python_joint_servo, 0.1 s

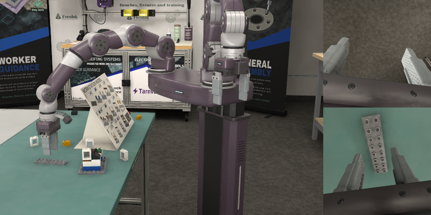R joints 0 69 19 50 0 43 46, 581 -186 816, 0 0 -100, 72 69 0, 48. L joints 56 -8 27 116 0 45 33, 219 419 1089, 1 0 -100, -100 2 0, 94. Torso joints 760. Base. Camera 1060 1276 1360, -55 -80 -25, -82 57 0
right.servo_j([-0.007, 1.200, 0.323, 0.865, -0.003, 0.749, 0.812])
right.gripper.move(0.048)
left.servo_j([0.972, -0.143, 0.467, 2.033, 0.004, 0.777, 0.575])
left.gripper.move(0.094)
torso.move(0.760)
base.move(0.000, 0.000, 0.000)

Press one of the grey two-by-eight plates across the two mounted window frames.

right.servo_j([-0.007, 1.204, 0.321, 0.860, -0.003, 0.752, 0.815])
left.servo_j([0.970, -0.142, 0.467, 2.032, 0.003, 0.777, 0.577])
